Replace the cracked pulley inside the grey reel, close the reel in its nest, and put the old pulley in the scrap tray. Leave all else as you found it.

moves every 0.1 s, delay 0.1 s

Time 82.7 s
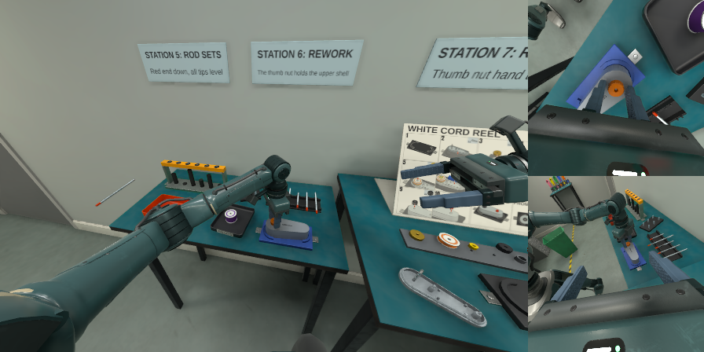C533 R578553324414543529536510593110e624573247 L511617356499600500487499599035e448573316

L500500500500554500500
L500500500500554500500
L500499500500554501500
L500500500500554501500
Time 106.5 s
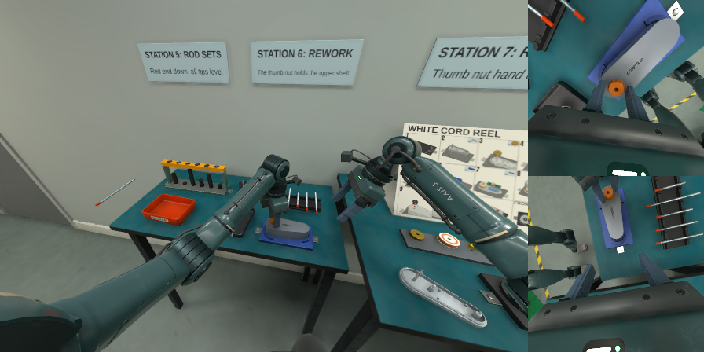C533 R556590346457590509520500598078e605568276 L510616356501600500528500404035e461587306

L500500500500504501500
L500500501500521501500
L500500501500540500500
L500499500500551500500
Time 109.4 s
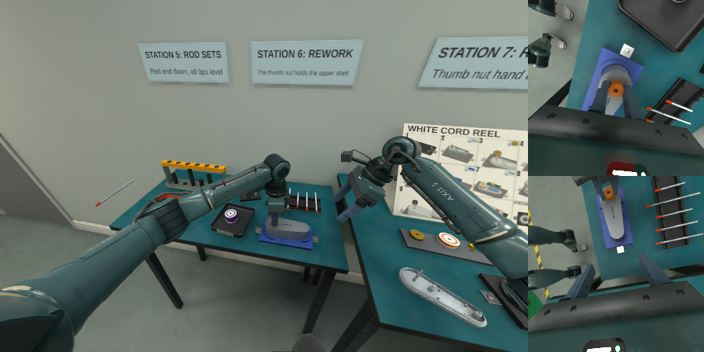C533 R556590346457590509520500598078e605568276 L510616356500600500501500600025e447571317

L500500500500460500500
L500500500500450500500
L500500500500448500500
L500500500500448499500
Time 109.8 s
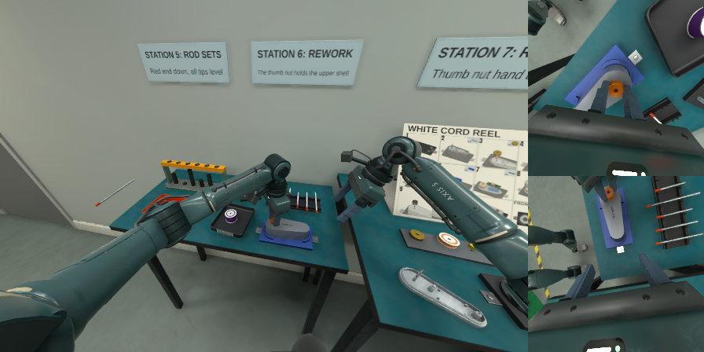C533 R556590346457590509520500598078e605568276 L510616356499600500446500584025e449574316

L500500500500447499500e503506497
L500500500500448500500
L499500500500448500500
L500501500500447500500
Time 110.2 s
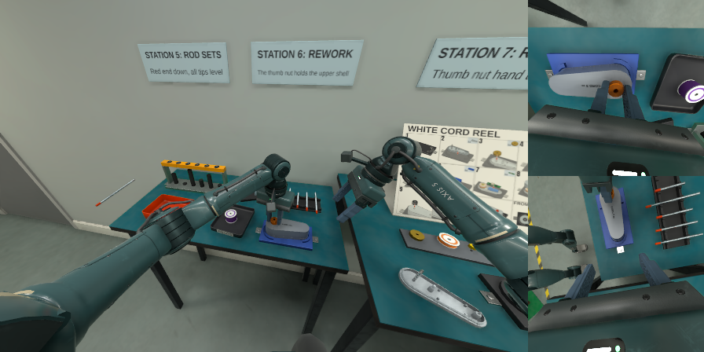C533 R556590346457590509520500598078e605568276 L510616356500600500403500524025e450577314

L500500500500447500500
L500500500500448500500
L499500500500448500500
L500501500500448500500
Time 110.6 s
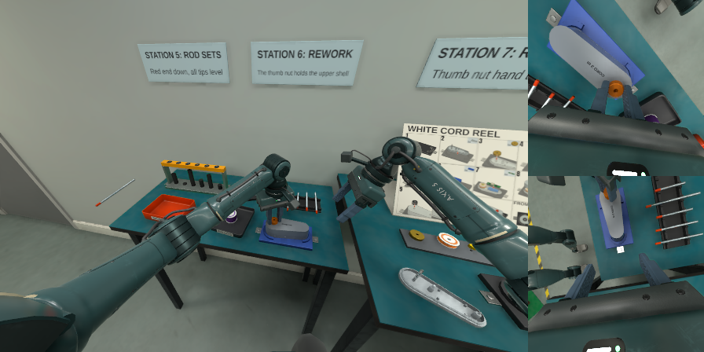C533 R556590346457590509520500598078e605568276 L510616356500600500413500450025e454581311

L500501500500448500500e507508494
L499501500501448500500
L499500500501448500500
L499501499500448500500
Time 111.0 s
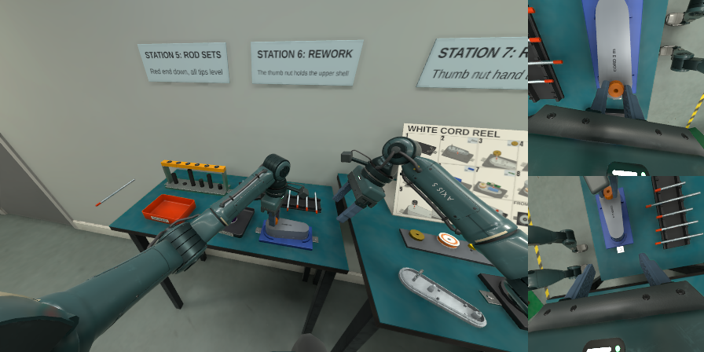C533 R556590346457590509520500598078e605568276 L510616356500600500472500404025e457585308

L499501500500451500500
L499501500500469500500
L499501500500488501500
hold
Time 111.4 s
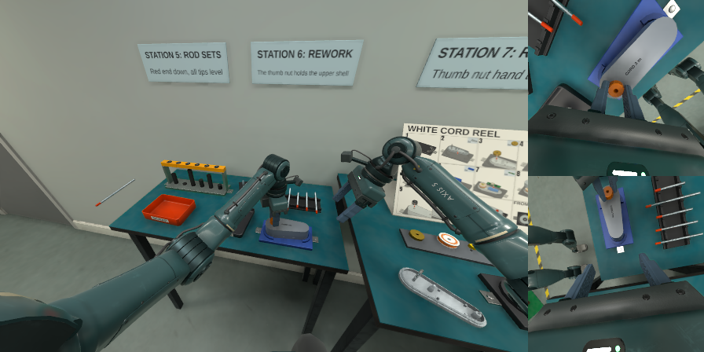C533 R556590346457590509520500598078e605568276 L510615356501600501527500404025e461588306

hold
L499500500
L499498500
hold
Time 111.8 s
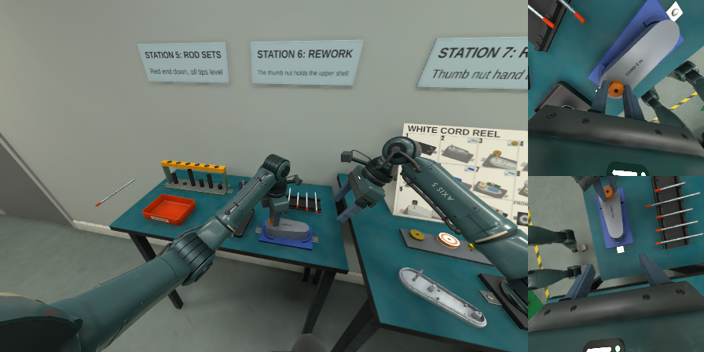C533 R556590346457590509520500598078e605568276 L510615356500600501528501404025e461587306

hold
hold
L500502500
L500503500
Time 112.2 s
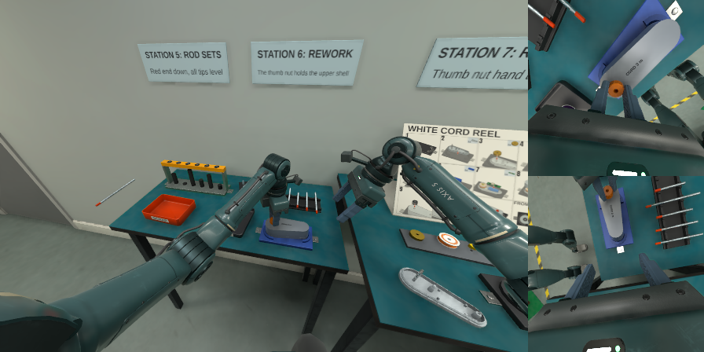C533 R556590346457590509520500598078e605568276 L510615356500600500528501404025e461587306

hold
hold
L499502500
L500502500
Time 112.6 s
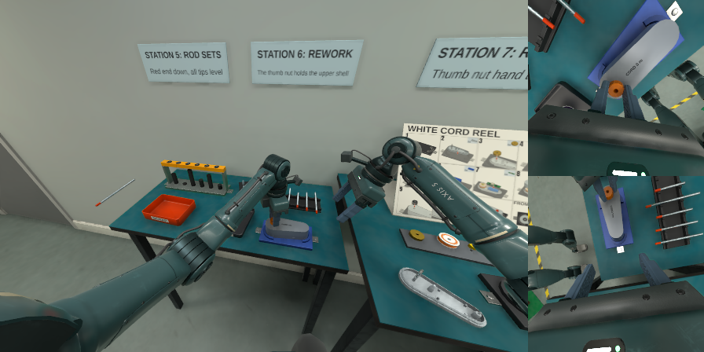C533 R556590346457590509520500598078e605568276 L510616356500600501528501404025e461587306

hold
hold
hold
L499502500500500500510
L499502500500500500509
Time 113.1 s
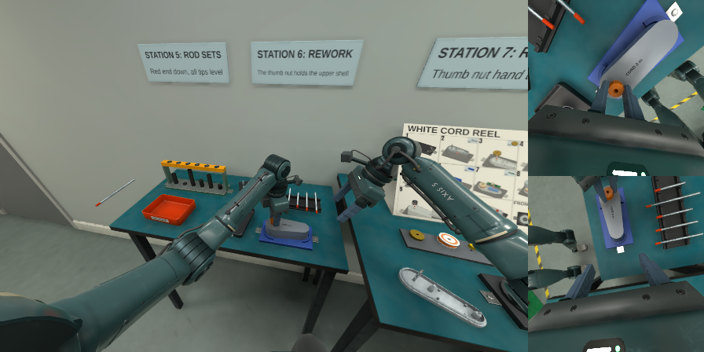C533 R556590346457590509520500598078e605568276 L511616356500600501528500404025e461587306

hold
hold
L500499500500512500500e495496504
L500499500500533500500
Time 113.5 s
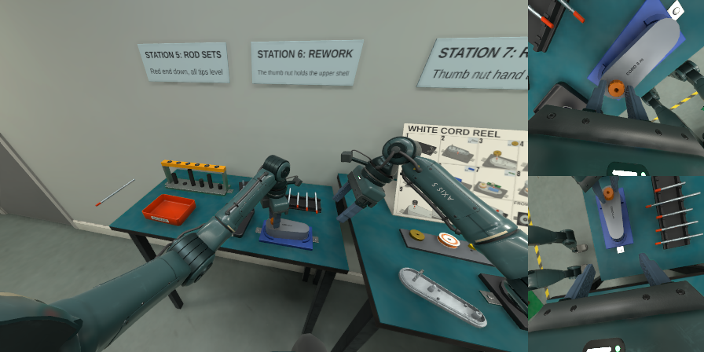C533 R556590346457590509520500598078e605568276 L510616356500600500526500403034e460587306

L500500500500549500500
L501500500500554500500
L500499500500554501500
L499500500500555501500
